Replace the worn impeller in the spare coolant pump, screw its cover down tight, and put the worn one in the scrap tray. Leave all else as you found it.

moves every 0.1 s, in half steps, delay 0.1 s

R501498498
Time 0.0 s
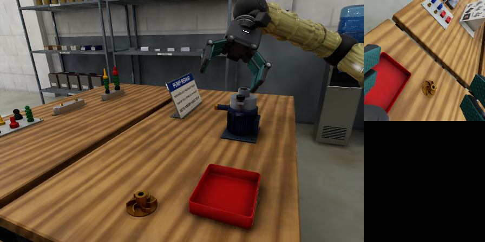C522 R524525381468561427407464511112e644522478

B500500495
B500500482
R502500501 B500500465
B500500451
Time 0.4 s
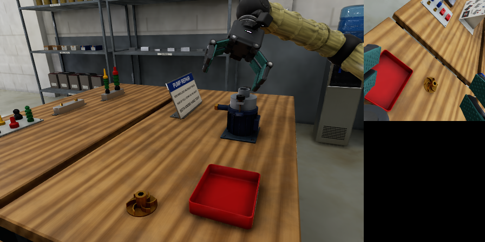C522 R526525384466561428408464513112e649522479

R504498502 B500500440
R502498501 B500500435
B500500435
B500500441
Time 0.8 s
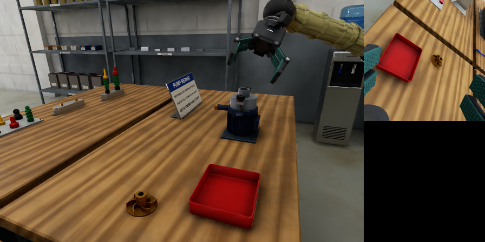C522 R546525410453561436412464531112e680522479

B500500452
B500500468
R495500496 B500500484
R495500496
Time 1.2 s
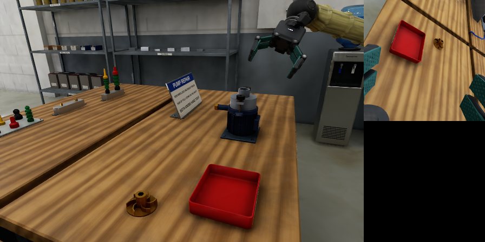C522 R562524423445560443417463542112e707523474

R495500496
hold
hold
hold
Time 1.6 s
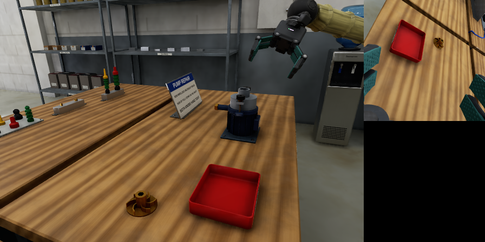C522 R562524423445561443417464542112e708522474

R491496516505508494460
R481496533509516484460
R469508549518528471460
R463524562526540457460e447408476
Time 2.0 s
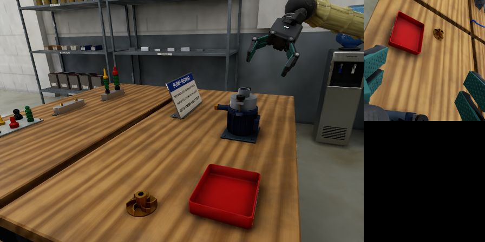C522 R559524428446568451418469547089e706518473

R465534561531544446468e424414478
R470546557534544441500e402412473
R475558550533540438500e392404462
R483562543530536439500e387404453
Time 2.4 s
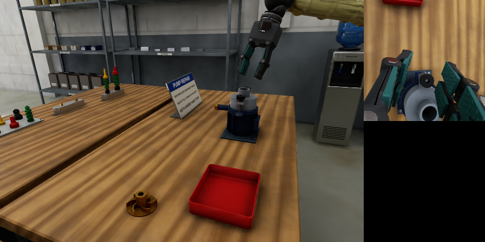C522 R551533442469593483427488567044e690500468

R488556527522526451500e402430460
R493546515515516467500e429460472
R498530508508508482500e460482486
hold
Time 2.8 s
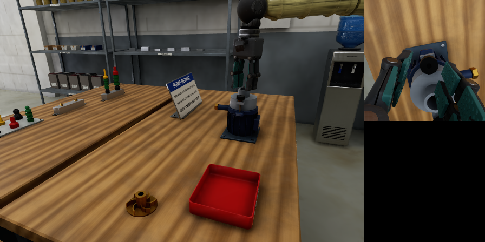C522 R549545447499600499437500578044e671485460

R501500498
hold
R498500499500500500495
R494514499500508500500
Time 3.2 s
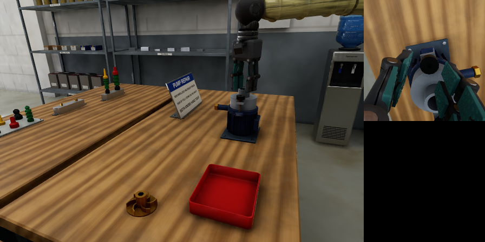C522 R549545447500600500437500578044e669484460

R488532501500516500500
R490538502500514500500
R497536501500508500500e495510506
R501524498e498512508
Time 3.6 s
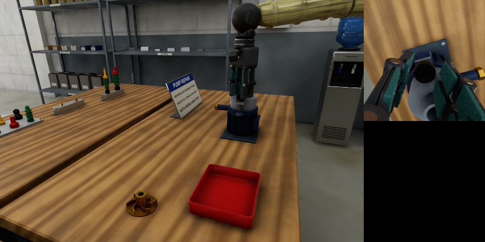C522 R547552448500600500445500583039e667484460

hold
hold
R499498497502498501476
R498498499
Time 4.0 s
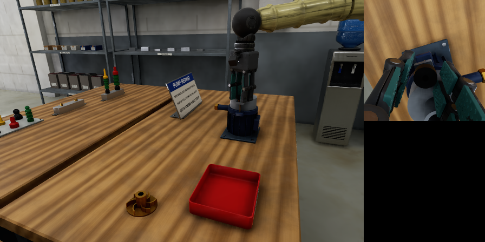C522 R547554447500600500445500584039e667486461

R498498499500500500500
hold
hold
hold
R501498498500476500500
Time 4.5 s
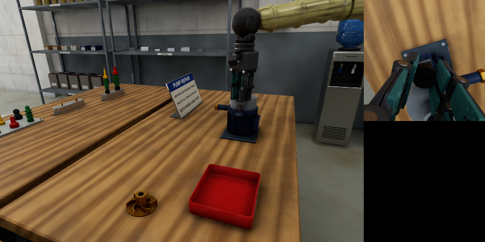C522 R547554448500600500445500583026e667485460

R501498498500448500500e499518513
R499498497501422498500
R499498497501404498500e497532521
R499498497499396497500
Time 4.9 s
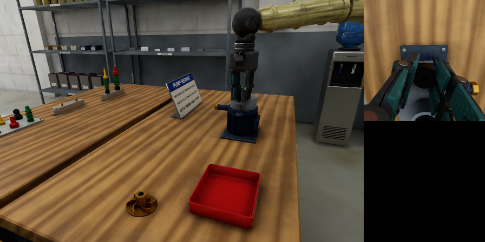C522 R547554448500600500419500558026e666488462

R499498497499392497500e495534520
R499498497499392497500
R500498496499392497500e494530517
R500498496499394497500
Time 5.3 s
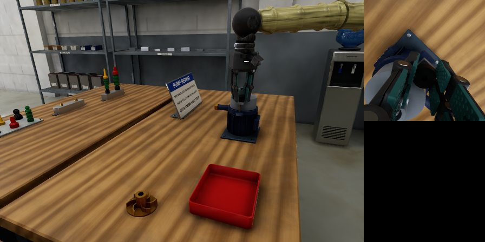C522 R547554448499600500402499483026e666496467

R500498496501396498500e492528514
R500498496502398496500
R500498496502398496500e491522509
R500498496502396496500
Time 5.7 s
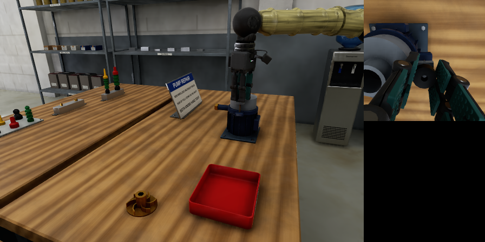C522 R547554448499600500443499418026e666502470

R500498496502396496500e491522509
R500498496501398498500
R500498496501400498500e492518507
R500498496501398498500
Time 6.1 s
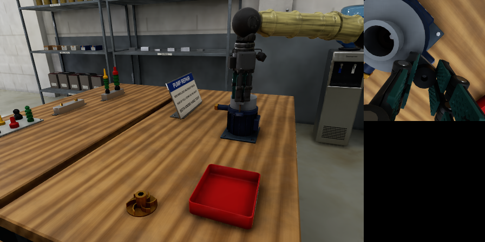C522 R547554448499600499518500402026e665507472

R500498496501396498500e492518507
R500498496503396499500
R500498496503398499500e492518507
R500498496501398498500
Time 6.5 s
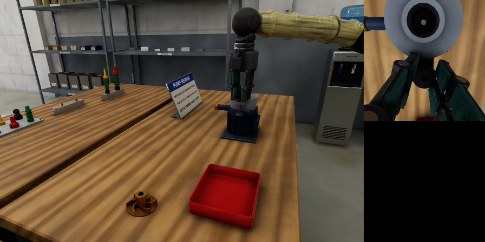C522 R547554448500600499582500442026e664511474

R500498496501398498500e493518506
R498498495501398498500
R498498495501398498500e493518506
R498498495501398498500
